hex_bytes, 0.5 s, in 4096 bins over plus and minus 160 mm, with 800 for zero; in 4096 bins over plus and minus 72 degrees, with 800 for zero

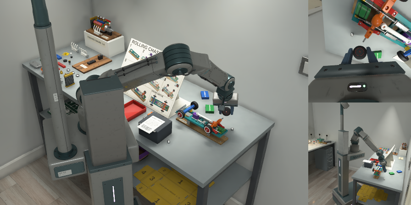R 344 1030 1417, 18 94 29, -96 11 25, 42. Base. Camera 1134, 0 57 82, 100 0 0

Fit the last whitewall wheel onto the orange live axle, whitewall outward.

89D858851878626AE1B45800800800
